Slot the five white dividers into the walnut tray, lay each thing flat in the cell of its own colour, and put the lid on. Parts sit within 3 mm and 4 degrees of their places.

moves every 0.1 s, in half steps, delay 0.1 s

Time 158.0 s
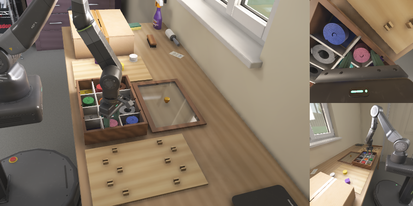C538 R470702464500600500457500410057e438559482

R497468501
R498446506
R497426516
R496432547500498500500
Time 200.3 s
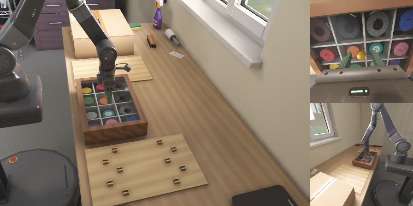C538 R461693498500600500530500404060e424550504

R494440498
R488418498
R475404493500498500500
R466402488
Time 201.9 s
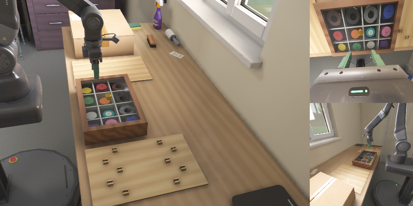C538 R450659495500600500530500405060e388531492

hold
hold
hold
hold
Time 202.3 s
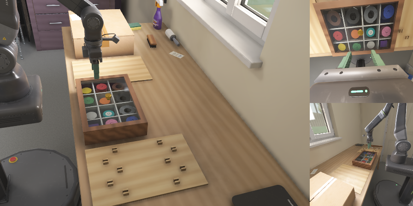C538 R450659495500600500530500405060e388531492

done
